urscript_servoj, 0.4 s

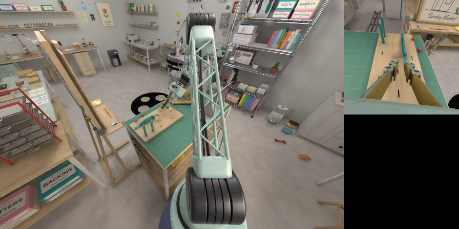R joints 45 54 91 39 70 -151, 685 -372 109, 14 70 -70, 98 -17 3, 22. Torso joints 164. Camera 40 152 770, 53 -52 -67, -70 -72 0
servoj([0.7861, 0.9463, 1.5847, 0.6871, 1.2176, -2.6436])
rq_move(223)
set_torso([0.164])

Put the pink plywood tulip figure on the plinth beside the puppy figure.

servoj([0.6886, 0.9328, 1.6445, 0.6341, 1.2037, -2.6767])
rq_move(217)
